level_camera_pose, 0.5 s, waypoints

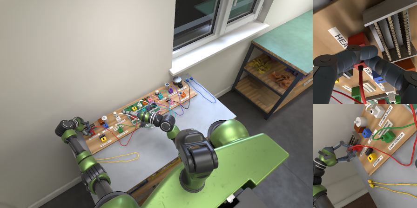R -155 969 632, -69 63 36, 64 76 -11, 126, tips 0 -75 146, 12 74 146, -12 74 146. L -469 1139 649, 33 93 13, -9 -11 99, 0, tips 0 6 142, 12 7 139, -12 -17 147. Base. Camera 1995, -1 79 61, 100 2 0
R461742408431563536564576489126t500500500i500500500m500500500 L383785412533593513491489599000t500500500i500500500m500500500 B500500500

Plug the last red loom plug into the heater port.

L383786412532594513491489599004t500506501i500495501m500495500
